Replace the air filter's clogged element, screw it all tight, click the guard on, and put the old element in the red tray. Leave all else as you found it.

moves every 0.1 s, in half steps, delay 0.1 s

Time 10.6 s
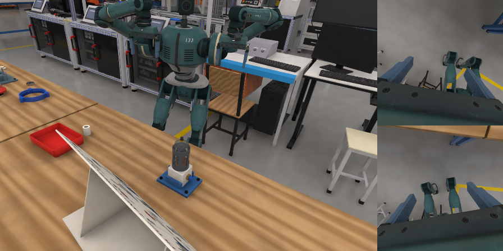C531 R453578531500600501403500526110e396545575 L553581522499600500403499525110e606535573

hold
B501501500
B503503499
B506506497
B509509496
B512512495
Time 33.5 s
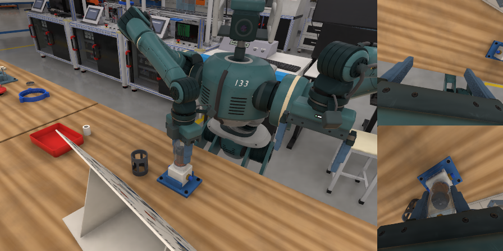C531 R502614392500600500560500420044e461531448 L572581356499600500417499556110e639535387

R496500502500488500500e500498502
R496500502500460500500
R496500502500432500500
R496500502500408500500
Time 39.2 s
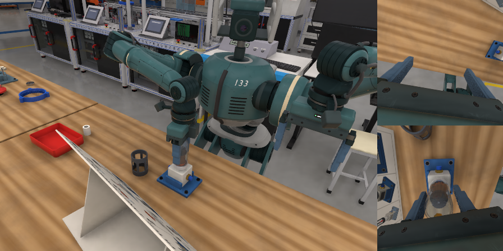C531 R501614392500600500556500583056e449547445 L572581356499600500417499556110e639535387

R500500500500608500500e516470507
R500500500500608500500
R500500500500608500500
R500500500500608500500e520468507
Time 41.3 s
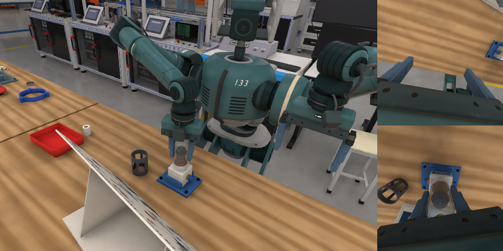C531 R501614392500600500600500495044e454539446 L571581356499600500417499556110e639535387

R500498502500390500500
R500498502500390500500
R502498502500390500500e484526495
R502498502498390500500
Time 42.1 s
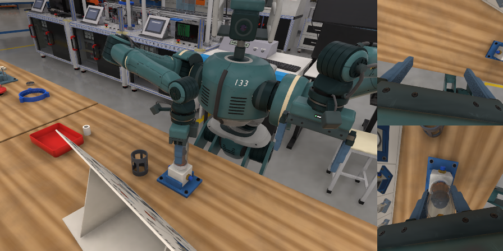C531 R501614391500600500509500600044e448550444 L571581356499600500417499556110e639535387

R504498504498390500500
R504496504498390500500
R504496504498388500500
R504496504498390500500e494516498
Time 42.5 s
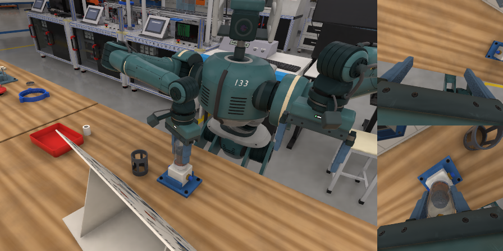C531 R501614391500600500426500568044e446557442 L571581356499600500417499556110e639535387

R504496504498390500500
R504496506498390500500
R502496506498390500500
R502496506500396500500e496514500
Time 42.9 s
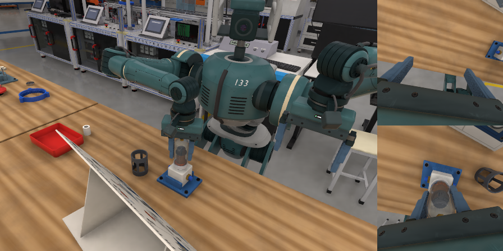C531 R501614391500600500400500493044e445561441 L571581355499600500417499556110e639535387

R502496506500412500500
R502496506500438500500
R502496506498468500500
hold
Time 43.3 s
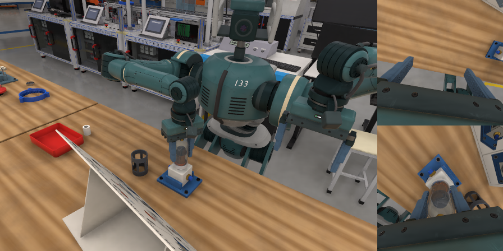C531 R501614391500600500414500449044e445563441 L571581356499600500417499556110e639535387

hold
R500500502500500500500
hold
hold
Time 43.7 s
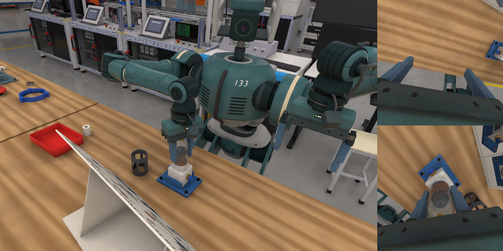C531 R501614391500600500414500449044e445563441 L571581356499600500417499556110e639535387

hold
R500500500
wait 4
R500500500500500500514
R500500500500500500512
hold
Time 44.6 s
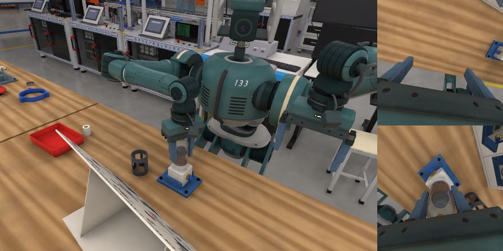C531 R501614391500600500414500449056e445563440 L571581356499600500417499556110e639535387

hold
R500498502500516500500
R500498504500544500500
R500498504500572500500
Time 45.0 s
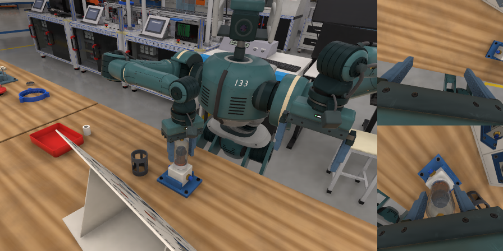C531 R501614392500600500407500462056e445562441 L571581356499600500417499556110e639535387

R500498502500592500500
R500500500500604500500e502480506
R500500500500608498500
R500500502500608498500
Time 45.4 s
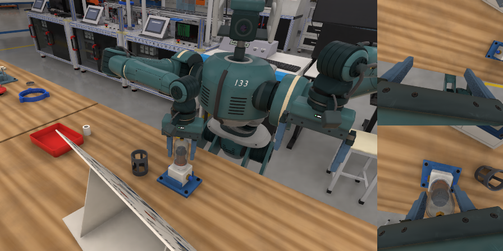C531 R501614392500600500406500535056e445559442 L572581356499600500417499556110e639535387

R500500500500608500500e504478506
R500500500500608500500
R500500500500608500500
R500500500500608500500e508476507
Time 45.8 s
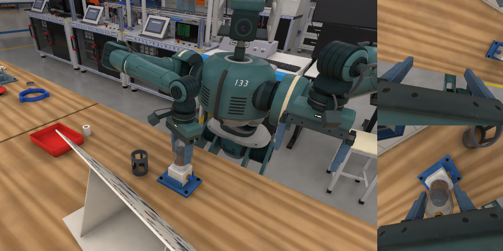C531 R501614392500600500461500592056e447554443 L572581356499600500417499556110e639535387

R500500500500608500500
R500500500500608500500
R500500500500608498500e510474507
R500500500500608498500
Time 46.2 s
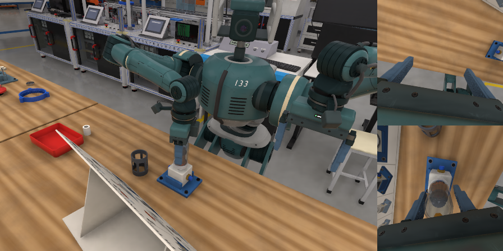C531 R501614392500600500540500592056e449549444 L571581356499600500417499556110e639535387

R500500500500608500500
R500500500500608500500
R500500500500608500500e515468509
R500500502500608500500
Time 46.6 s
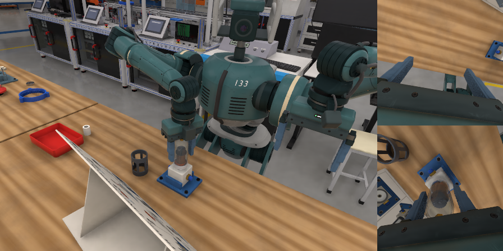C531 R501614392500600500594500534056e451543446 L571581356499600500417499556110e639535387

R500500500500608500500
R500500500500608500500
R498500500500608500500
R498500500500600500500e524468508
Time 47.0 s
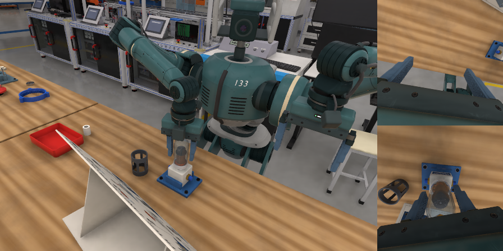C531 R501614392500600500589500454056e455537447 L571581356499600500417499556110e639535387

R500500500500584500500
R500500500500558500460
R500500500500526500460
R500500500500506500460
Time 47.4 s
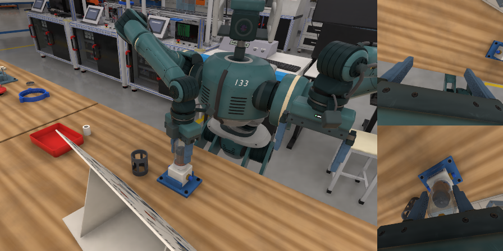C531 R502614391500600499561499421045e459533448 L572581356499600500417499556110e639535387

R498500504502500500460
R498500504500498500490
R498500504500498500490
R498500504500484500490
R498500504500456500500
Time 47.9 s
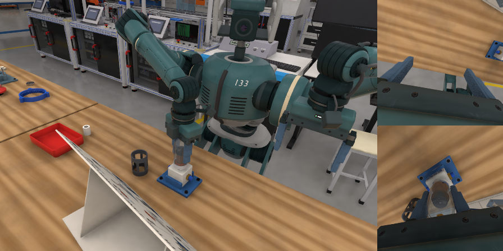C531 R502614391500600499562500421044e459533448 L572581356499600500417499556110e639535387

R498498504500426500500
R498498504500404500500
R498498504500394500500
R500498502500390500500e480528495
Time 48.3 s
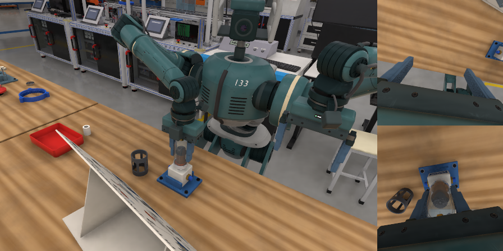C531 R501614392500600500594500467044e454539446 L572581356499600500417499556110e639535387

R500496502500388500500
R500496502500388500500
R500496502500390502500
R502496502500390500500e486524495
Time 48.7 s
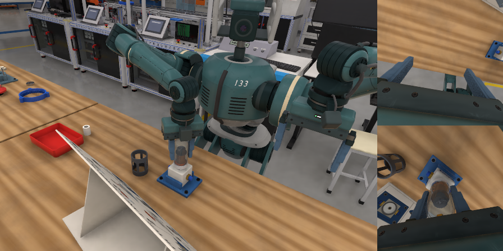C531 R501614392500600500589500546044e450545445 L571581356499600500417499556110e639535387

R502496502498388500500
R502494502498388500500
R502494502498388500500
R502494502498388500500e492520495
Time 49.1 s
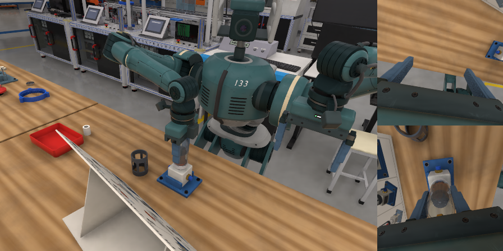C531 R501614391500600500527500596044e448551443 L571581356499600500417499556110e639535387

R504494502498390500500
R504494504498390500500
R504492504498388500500
R504492504498388500500e494516498
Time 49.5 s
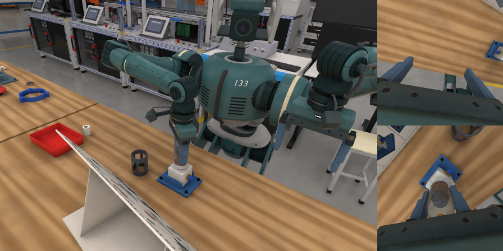C531 R501614391500600501449499586044e446556442 L571581355499600500417499556110e639535387

R504492504498388500500e494514500
R504492504498388500500e494516500
R502492504498388500500e492520499
R502492504498390500500e494516500
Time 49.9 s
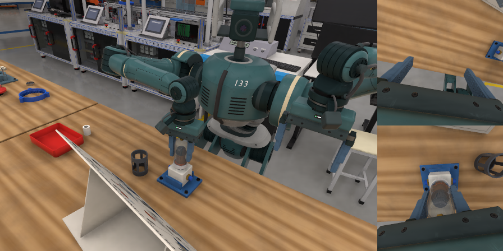C531 R501614391500600500402500522044e446560441 L571581355499600500417499556110e639535387

R502490506498398500500
R500496502500414500500
R500500500502440500500
R500500500500472500500
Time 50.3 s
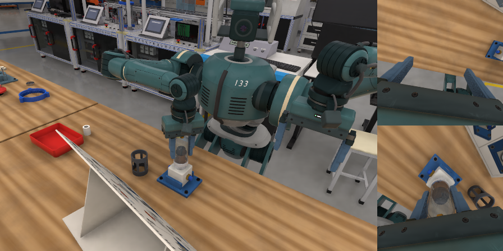C531 R501613392500600500411500454044e445563441 L571581356499600500417499556110e639535387

hold
hold
R500478500500508500500
R500454500500518500500
